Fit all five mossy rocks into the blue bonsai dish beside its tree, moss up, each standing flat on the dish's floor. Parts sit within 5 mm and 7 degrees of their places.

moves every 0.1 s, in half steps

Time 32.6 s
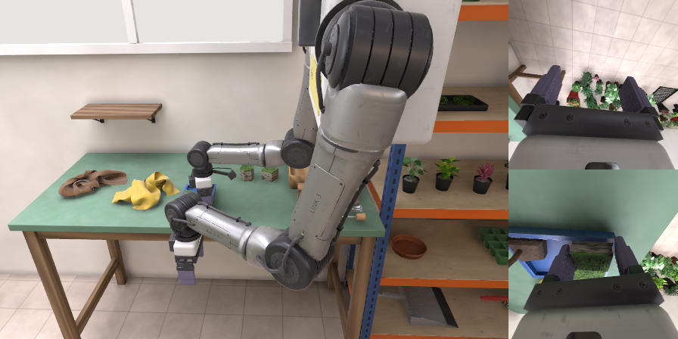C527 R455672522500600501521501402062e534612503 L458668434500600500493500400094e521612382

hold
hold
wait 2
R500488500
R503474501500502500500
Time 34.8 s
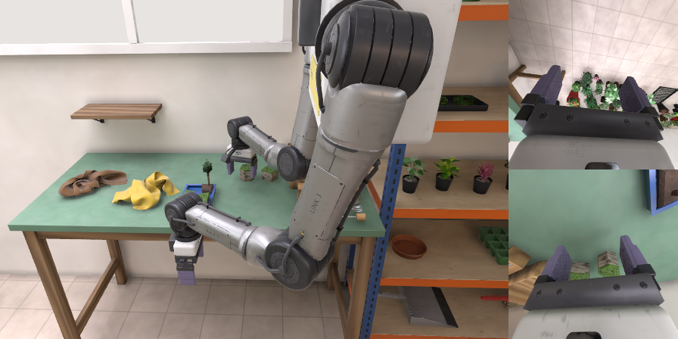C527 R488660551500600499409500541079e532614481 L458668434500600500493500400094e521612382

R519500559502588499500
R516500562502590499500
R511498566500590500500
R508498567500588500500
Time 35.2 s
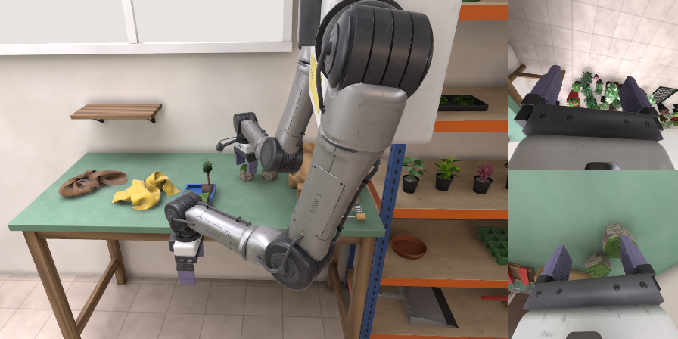C527 R491660565500600499455501589079e519611486 L458668434500600500493500400094e521612382

R502504565502582499500
R500512558502572499500
R500514540500550500500
R500512523500526500500
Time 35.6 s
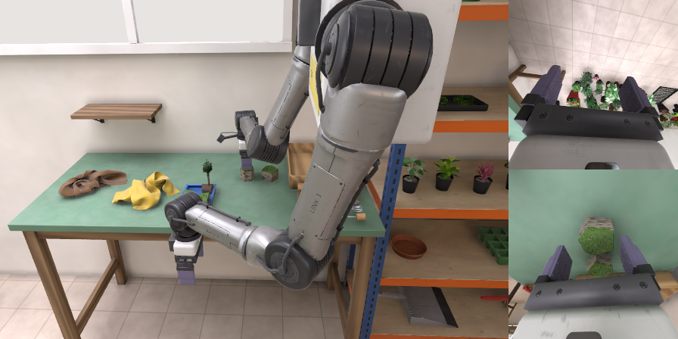C527 R491662575500600499497501600079e509607496 L458668434500600500493500400094e521612382

R501508508502510499500
hold
R499500498500500500500
hold
hold
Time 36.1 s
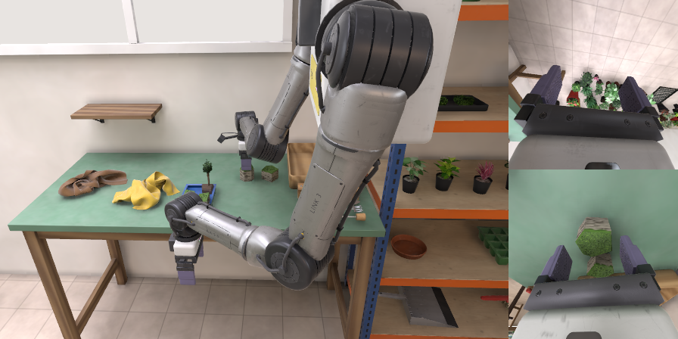C527 R491663576500600500501500600079e509606497 L458668434500600500493500400094e521612382

hold
R501508502
R501516502
R501522502
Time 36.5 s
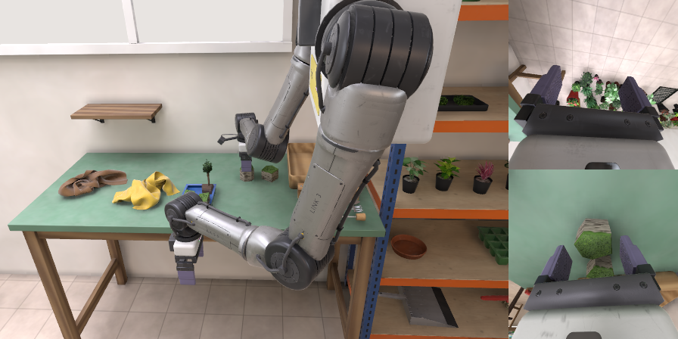C527 R491664576500600500501500600079e509606497 L458668434500600500493500400094e521612382

R500524500500500500463
R500518500
R500510500
R500504500
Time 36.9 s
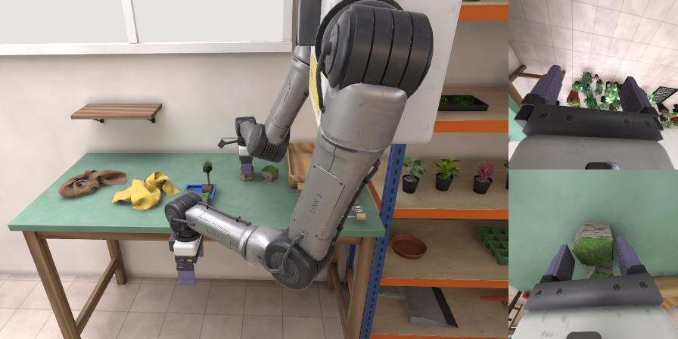C527 R491668576500600500501500600064e510606498 L458668434500600500493500400094e521612382

hold
hold
hold
R499490498
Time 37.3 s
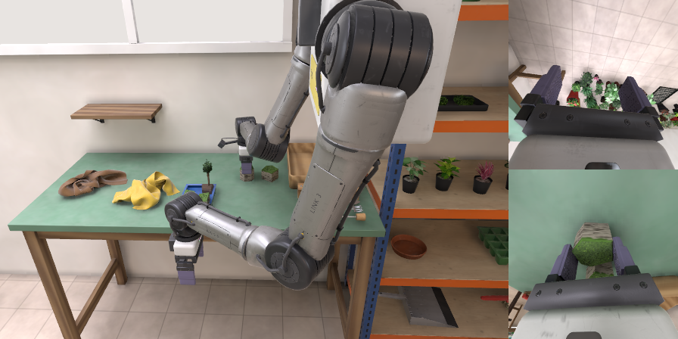C527 R491668576500600500501500600058e510606498 L458668434500600500493500400094e521612382

R499474496500494500500
R495442493500478500500
R493412486500460500500e510508479
R487394477500438500500e520512480
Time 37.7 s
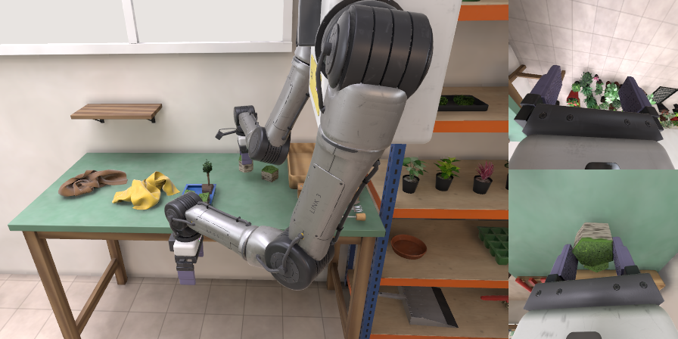C527 R490654574500600500480500598058e510607495 L458668434500600500493500400094e521612382

R484390468500418500500
R481392464500408500500
R481400464500408500500
R482426468499412498500
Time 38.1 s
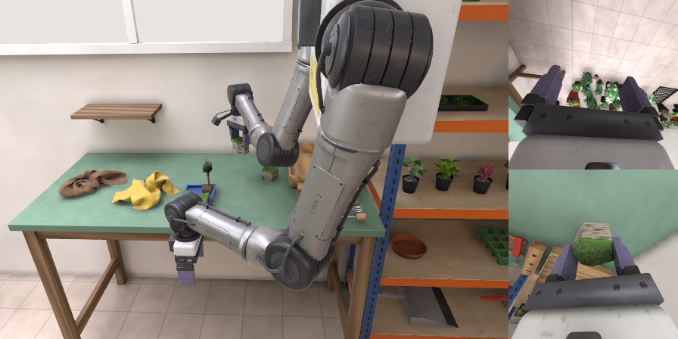C527 R486632566500600501424499565058e517610493 L458668434500600500493500400094e521612382

R483452470497418499500e499500496
R481476471497416499500e470492475
R476490468500412500500e474494469
R476496468500408500500e490498474
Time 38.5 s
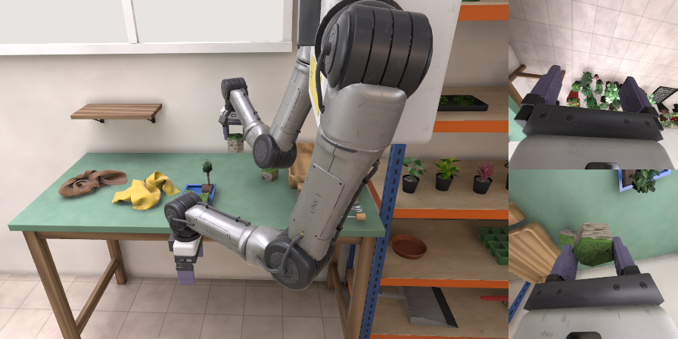C527 R482628559500600500400500508058e515609490 L458668434500600500494500400094e521612382

R478498470500406500500e494500479
R475500471500406500500e497500480
R472500470500408500500e498500482
R473498472500408500500e499500485
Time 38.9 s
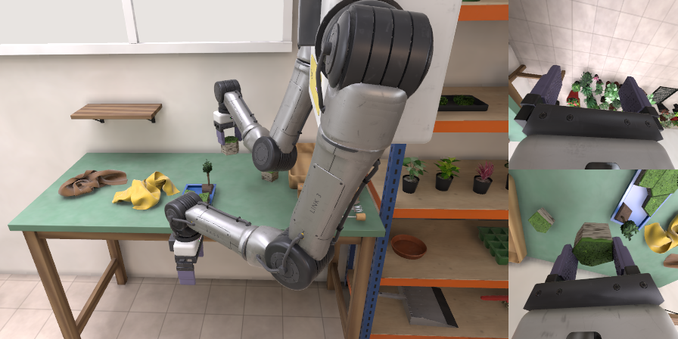C527 R477628553500600500419500442058e514609486 L458668434500600500493500400094e521612382

R473498474500408500500e500500487
R471500474500406500500e498500490
R470500475500406500500e499500492
R470498477500408500500e499500496
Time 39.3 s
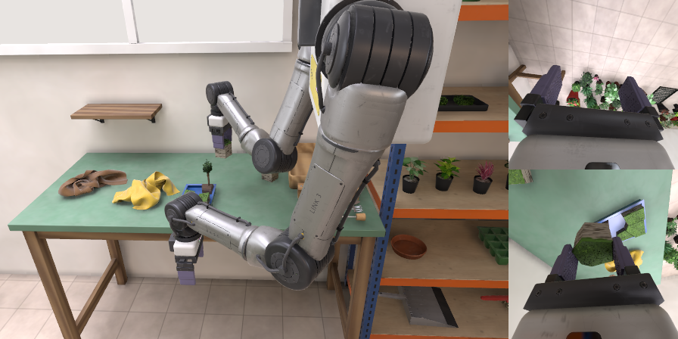C527 R471628547500600500475500403058e514610483 L458668434500600500493500400094e521612382

R468498477500408500500e499500498
R467500478500408500500e500500500
R467500478500408500500e499500503
R467498480500406500500e498500505
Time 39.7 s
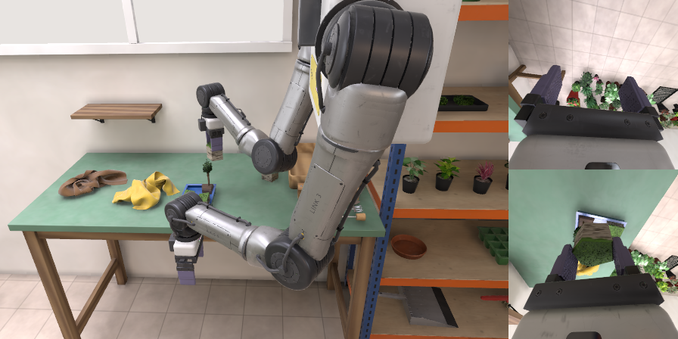C527 R464628542500600500542500409058e514609483 L458668434500600500493500400094e521612382

R465498481500406500500e499500509
R463498481500408500500e498498511
R463500481500408500500e499498515
R464504483500412500500e504500524
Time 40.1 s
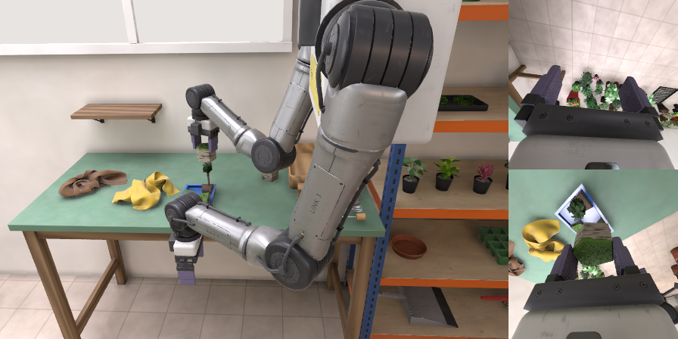C527 R456628538500600500590500457058e514609486 L458668434500600500493500400094e521612382

R467514486500418500500e512502532
R475540490500438500500e520504525
R485574495498464501500e522506509
R495596498499484503500e521508499
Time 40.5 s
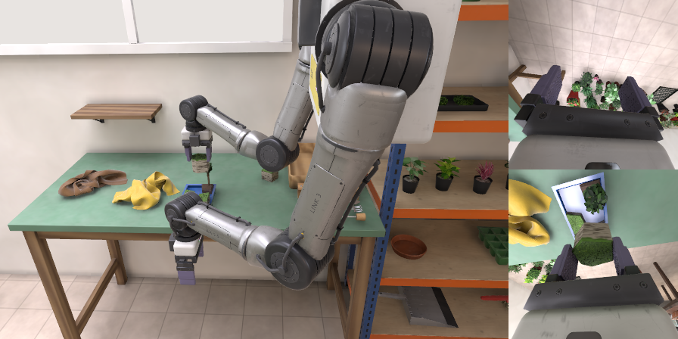C527 R452637536500600500600500494058e517610491 L458668434500600500493500400094e521612382

R499604498501494502500e518508496
R500582500
R500548500
R498520501
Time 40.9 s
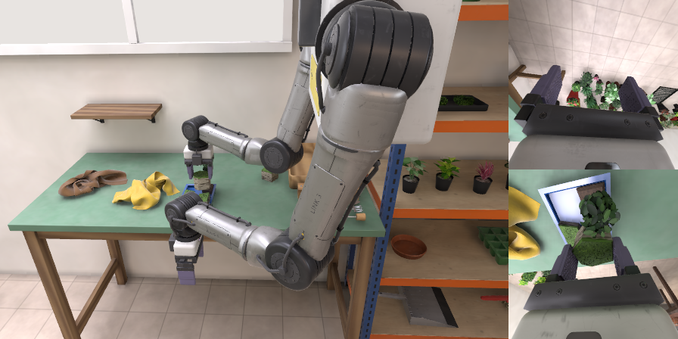C527 R452654536500600500600500497058e520611491 L458668434500600500493500400094e521612382

R500506500500502500500
hold
hold
hold
R500502500
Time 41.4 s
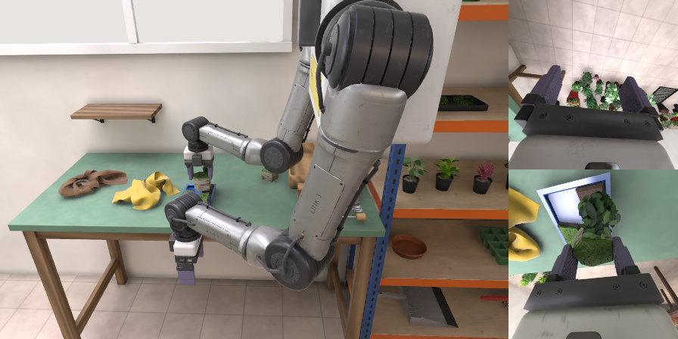C527 R452655536500600500600500496058e520611490 L458668434500600500493500400094e521612382

R500508500
R502514499
R502518499
R500524500
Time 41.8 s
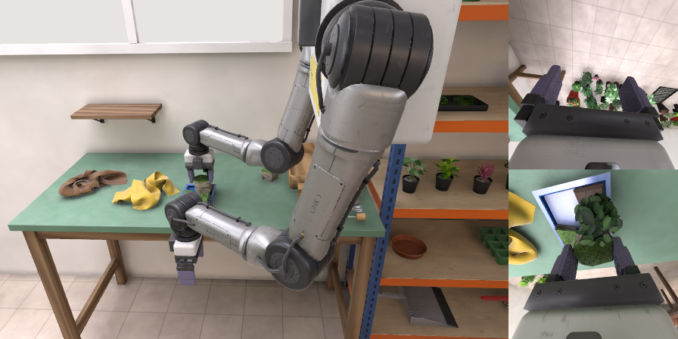C527 R452658535500600500600500496058e520611491 L458668434500600500493500400094e521612382

R498528501
R498526501
R500520500
R500516500
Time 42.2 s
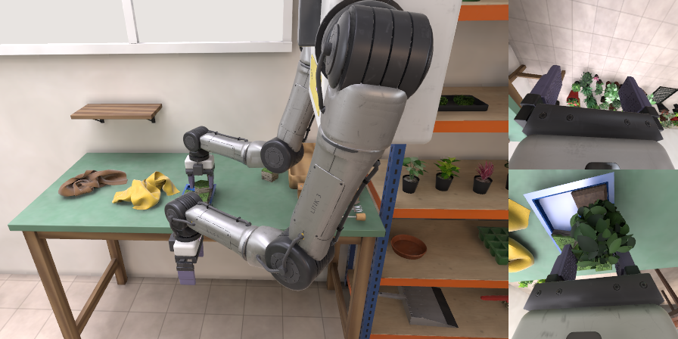C527 R452664535500600500600500496058e520611491 L458668434500600500493500400094e521612382

R500512500
R500506500
R498504501
R500502500500498500500
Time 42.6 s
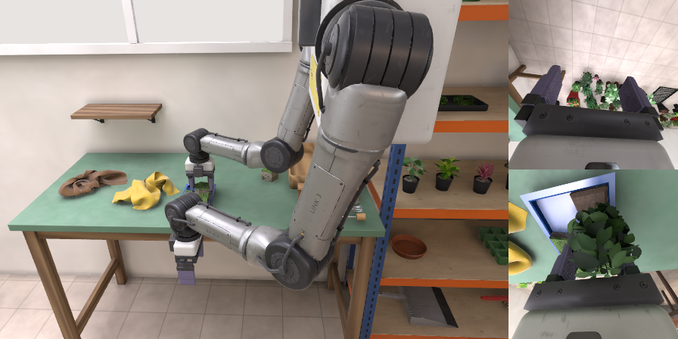C527 R452665536500600500600500496058e520611491 L458668434500600500493500400094e521612382

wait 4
R500502500500500500510
R500502500500500500507
hold
hold
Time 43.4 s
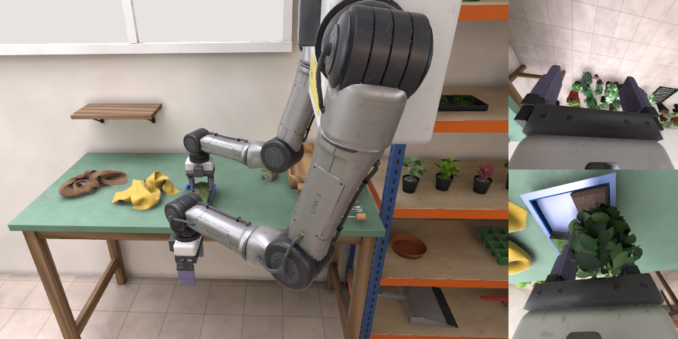C527 R452665536500600500600500497062e520611492 L458668434500600500493500400094e521612382

hold
hold
hold
R500500500
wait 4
R500488500
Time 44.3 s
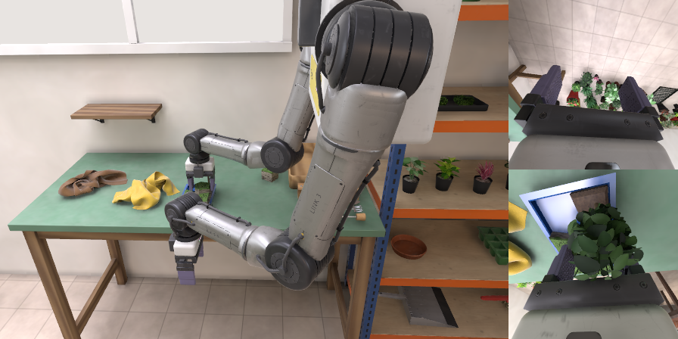C527 R452665535500600500600500497065e520611492 L458668434500600500493500400094e521612382

R502474499e499500492
R511448500500498500500e507502489
R525430499500494500516e520506491
R558440502500488500500
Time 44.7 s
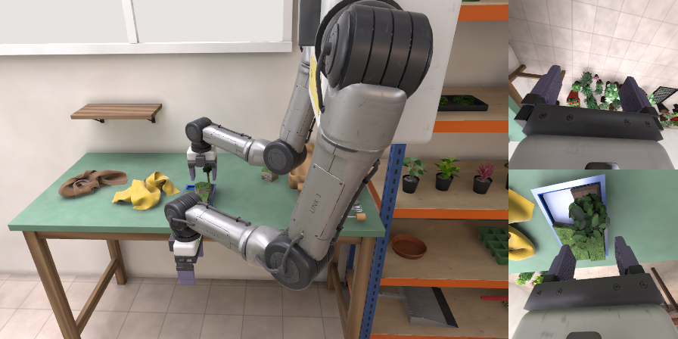C527 R455653536499600500600501500065e522612490 L458668434500600500494500400094e521612382

R592464507499480498500
R614484514499474498500
R618496525500472500500e604508511
R616500537500472500500e600502517
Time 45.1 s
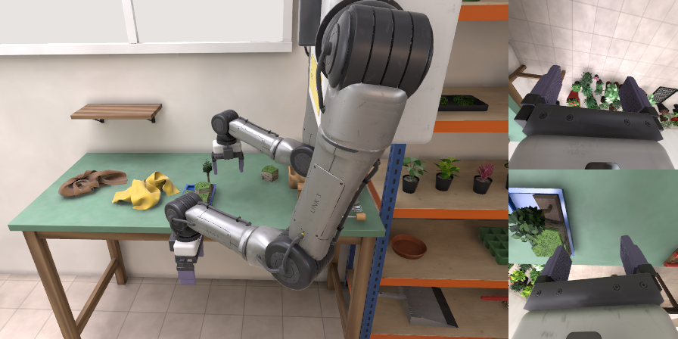C527 R479650540499600500598500519081e542615491 L458668434500600500493500400094e521612382

R608500546500470500500e593496528
R600500559499470498500e589488544
R593502568499472498500e599474575
R585510582500472500500e612452608
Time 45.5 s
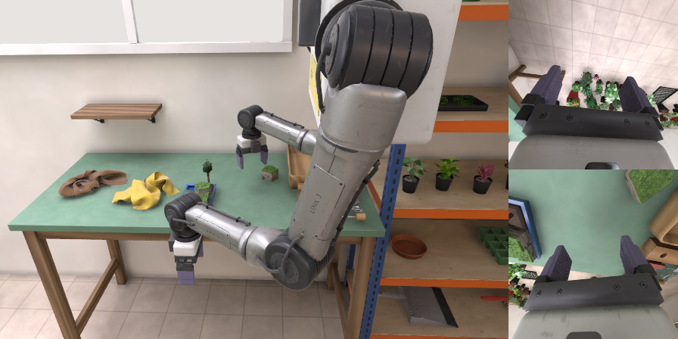C527 R499651553500600500592500540081e562612502 L458668434500600500494500400094e521612382

R580522590500472500500e598440611
R568546592500474500500e569440601
R554566585498476501500e540446587
R535558562500484500500e520458567
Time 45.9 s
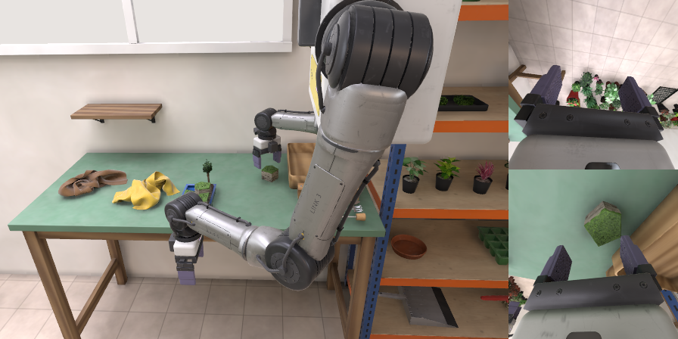C527 R513661572500600499583500556081e577600524 L458668434500600500494500400094e521612382

R520536537500492500500e510470545
R507518514e504484524
hold
hold
hold
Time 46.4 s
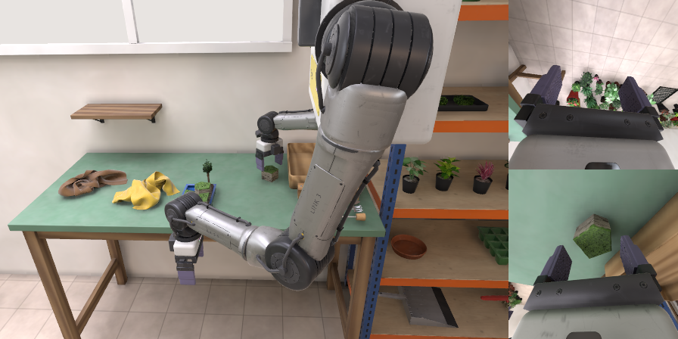C527 R514665575500600499582500558081e578595531 L458668434500600500493500400094e521612382

hold
R499512498
R501524497
R501532497
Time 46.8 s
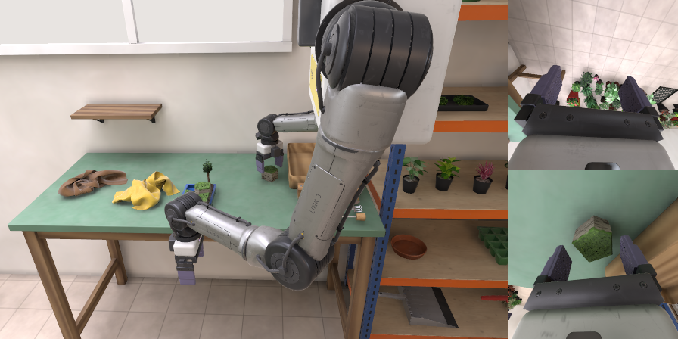C527 R514667575500600499582500558081e578596530 L458668434500600500493500400094e521612382

R500534500500502500463
R500526500
R499514498e499498504
R500506500e502494506
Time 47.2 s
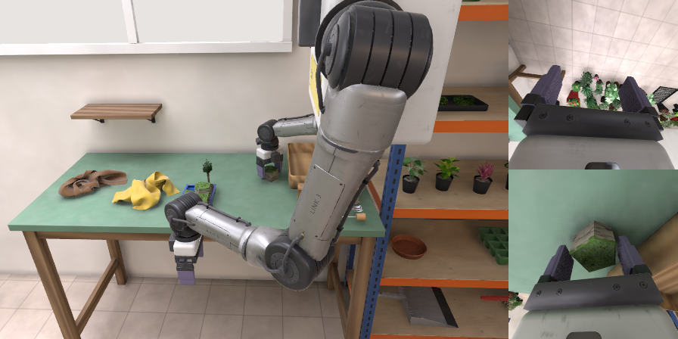C527 R514673575500600500582500557069e576597530 L458668434500600500493500400094e521612382

hold
hold
hold
R499488498
